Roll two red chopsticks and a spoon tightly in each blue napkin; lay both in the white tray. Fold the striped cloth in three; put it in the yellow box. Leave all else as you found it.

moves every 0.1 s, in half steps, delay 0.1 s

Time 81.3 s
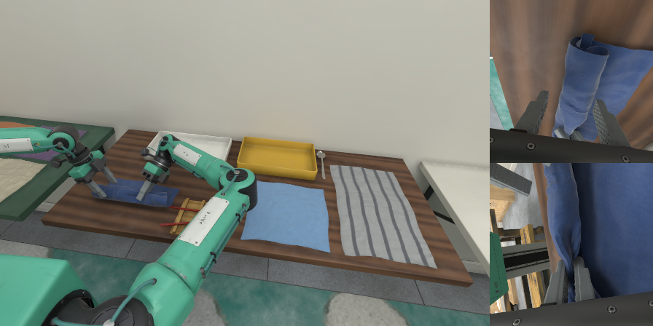C538 R416665406455560434509577563009e502618373 L388659412537593501514493599058e284598376

R500492497477500506500 L499500496537500494500
R500492497477500503500 L500500494537500494500
R500494497487500501500 L500500494537500494500
L499500496537500494500
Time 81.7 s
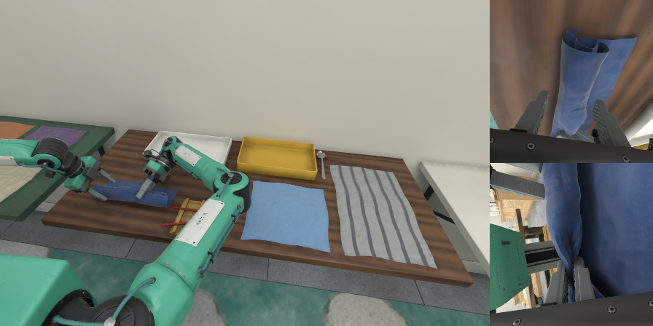C538 R415664406453547425507586550009e498623374 L388660411540587527514465593058e278597372

L499500496537500494500
R500498497500500500500 L501502496540500494500e486520494
L501502496540500494500
L501500496534500494500
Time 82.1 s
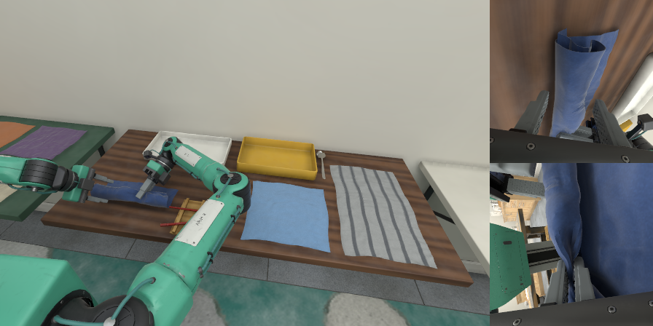C538 R415664406453547425507586550009e498623374 L388660410544574551511439578058e275600369

R501498499 L500498497521500496500
hold
hold
hold
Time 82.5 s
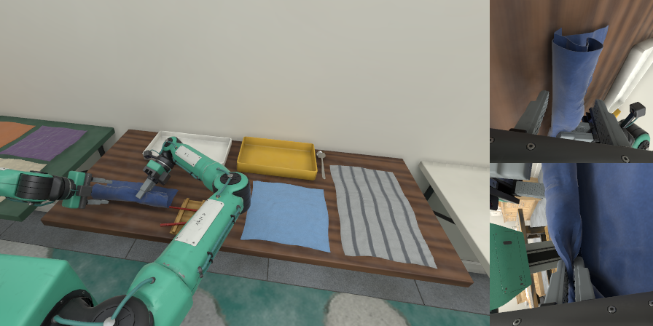C538 R415664406453547425507586550009e498623374 L388660410546566560510429570058e273605369

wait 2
L514500500506500500497
L528504503513500499496
L534508506513500499500
L533508507510500499496e532516524
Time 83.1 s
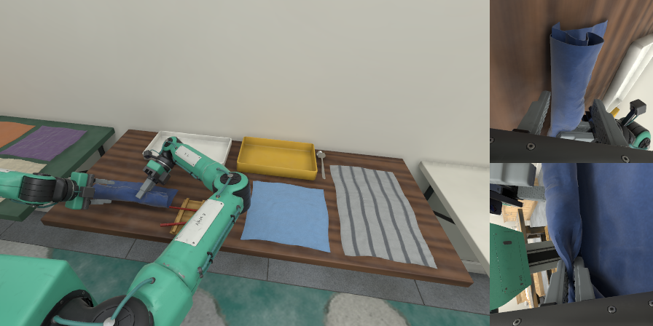C538 R415664406453547425507586550009e498623374 L391661410546563563510426567054e275607371

L523506506e525504517
L510506504503500500493e514506509
L503506503500500500500
L503504503500500500493
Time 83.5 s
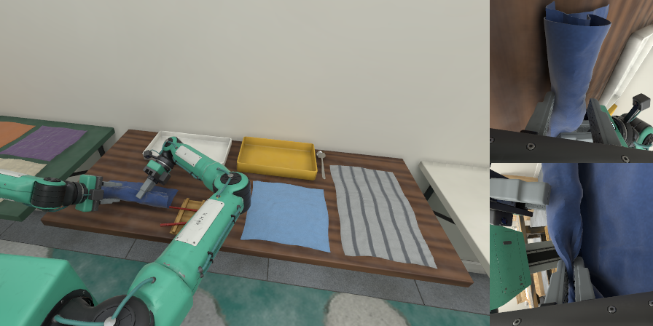C538 R415664406453547425507586550009e498623374 L396663412546560566509423563043e280609375

L503502503
L504502501500500500493
L504502501
L504500504500500500493
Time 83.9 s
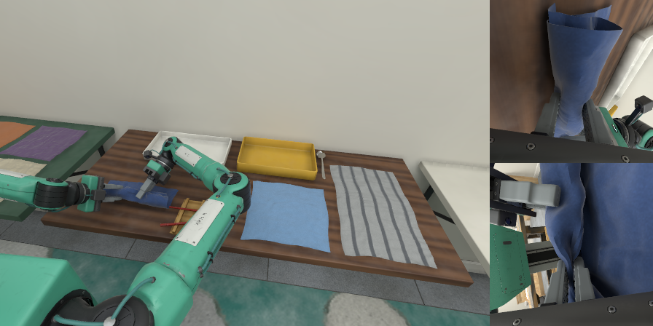C538 R415664406453547425507586550009e498623374 L396664413546560566509423563029e281610375

L503500503
L503500500500500500493
L504500501
L504500501500500500497
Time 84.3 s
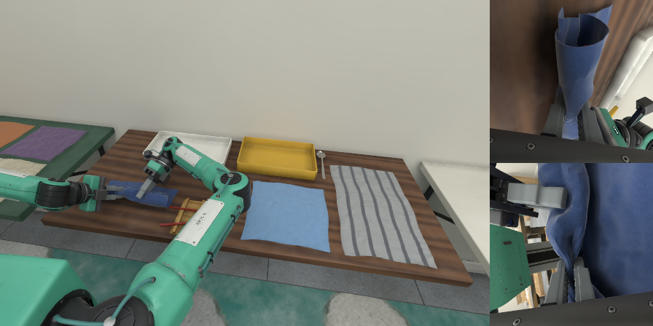C538 R415664406453547425507586550009e498623374 L397665414546560566509423564016e282611376

hold
L500500500
hold
hold
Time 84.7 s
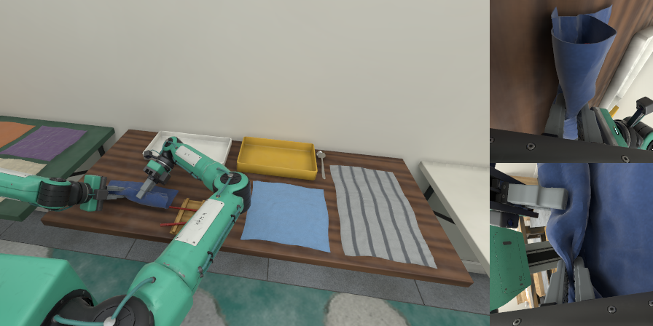C538 R416664406453547425508586550009e498623374 L397665414546560565510423564015e282611376

R500498497500500500497
R500498497500500500504
hold
hold
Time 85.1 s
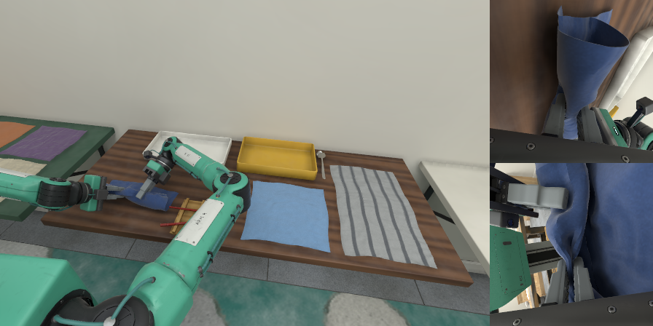C538 R415664406453547425508587549008e498623374 L397665414546560565510423564015e282611376

hold
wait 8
L501498499500500500494
hold
hold
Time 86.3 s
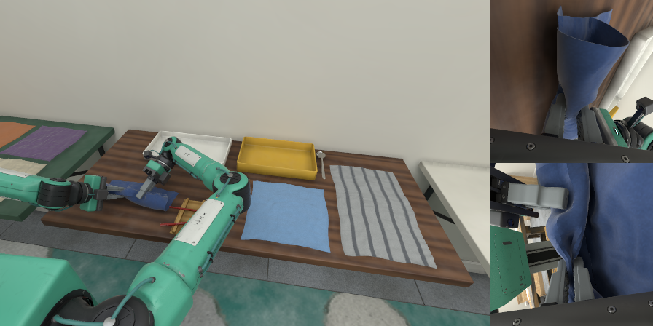C538 R415664406453547425508587549008e498623374 L397665414546560565510423564014e282611376

R500498497
L501498501500498497496
L501498501500498497496
hold
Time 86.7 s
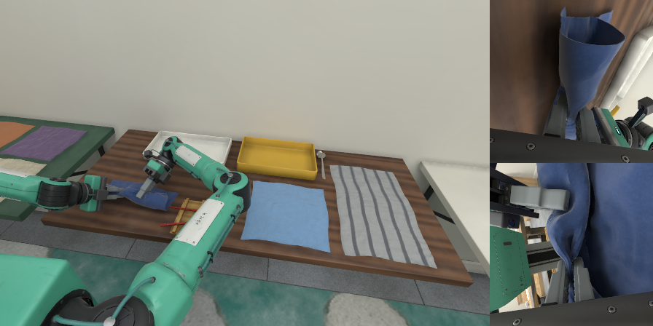C538 R416663406453547425508587549008e498623374 L397665414546560565510424564011e282611376

hold
hold
hold
hold
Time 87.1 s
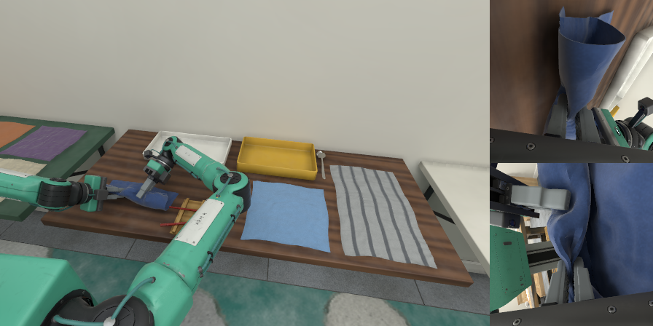C538 R416663406453547425508587549008e498623374 L397665414546560565510424564011e282611376

hold
R500496494500500500510
R499494493500500500521
R501490496 L500498500500498500497
